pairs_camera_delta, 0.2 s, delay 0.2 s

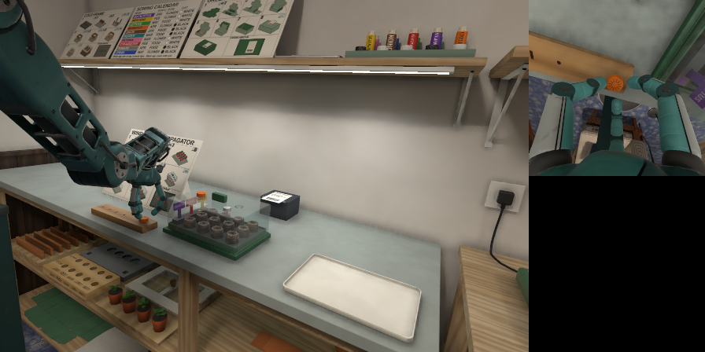R -378 111 946, -8 97 23, 74 21 -64, 38, tips 0 -27 152, 24 14 153, -23 14 153. Base. Camera 421, 7 -97 -24

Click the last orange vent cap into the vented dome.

position x=-3 y=+9 z=+4 grip=-4 thumb thumb_x=+0 thumb_y=+2 thumb_z=+0 index index_x=-3 index_y=-2 index_z=+0 middle middle_x=+2 middle_y=-2 middle_z=-1
